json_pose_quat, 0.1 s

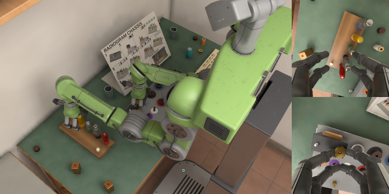R 416 -2 124, 0 -1 -100, 32 -95 0, 18, tips 18 -17 146, 18 17 145, -18 5 141, -18 -5 141. L 551 282 184, 0 -1 -100, 33 -94 0, 50, tips 18 33 147, 18 -33 147, -18 -33 147, -18 33 147. Base. Camera -115 659 1341, 35 -47 -81, -79 -61 1
{"right": {"position": [0.416, -0.002, 0.124], "rotation": [0.003, 0.987, 0.160, -0.001], "gripper": 0.018, "thumb": [0.018, -0.017, 0.146], "index": [0.018, 0.017, 0.145], "middle": [-0.018, 0.005, 0.141], "ring": [-0.018, -0.005, 0.141]}, "left": {"position": [0.551, 0.282, 0.184], "rotation": [0.002, 0.986, 0.168, -0.001], "gripper": 0.050, "thumb": [0.018, 0.033, 0.147], "index": [0.018, -0.033, 0.147], "middle": [-0.018, -0.033, 0.147], "ring": [-0.018, 0.033, 0.147]}, "base": [0.000, 0.000, 0.000]}

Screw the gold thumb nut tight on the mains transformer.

{"right": {"position": [0.416, 0.006, 0.124], "rotation": [0.001, 0.996, -0.092, 0.001], "gripper": 0.003, "thumb": [0.019, 0.005, 0.136], "index": [0.018, -0.014, 0.129], "middle": [-0.018, -0.013, 0.131], "ring": [-0.018, 0.013, 0.131]}, "left": {"thumb": [0.018, 0.034, 0.146]}}
